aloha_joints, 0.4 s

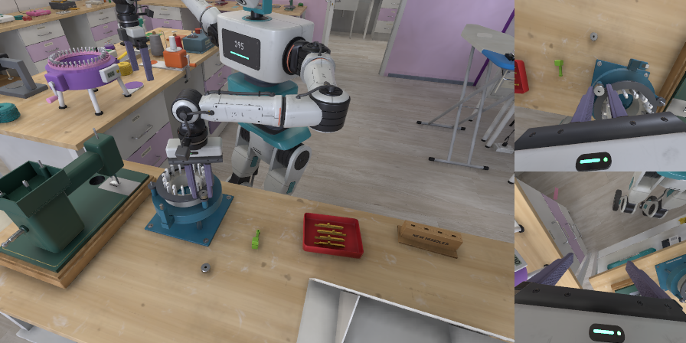R joints -16 126 25 114 -56 81 -146, 375 -333 303, 0 0 -100, 0 100 0, 128. L joints 89 48 -89 93 90 -91 -82, 497 263 162, 0 0 -100, 81 -59 0, 30. Torso joints 375. Base. Camera 744 759 685, -52 -57 -64, -75 66 2
[1.561, 0.846, -1.551, 1.626, 1.567, -1.584, -1.424, 0.24, -0.277, 2.201, 0.439, 1.986, -0.977, 1.417, -2.545, 1.00, 0.375, 0.000, 0.000, 0.000]

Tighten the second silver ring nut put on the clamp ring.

[1.561, 0.847, -1.558, 1.629, 1.565, -1.575, -0.586, 0.24, -0.280, 2.199, 0.437, 1.990, -0.982, 1.411, -2.543, 1.00, 0.377, 0.000, 0.000, 0.000]
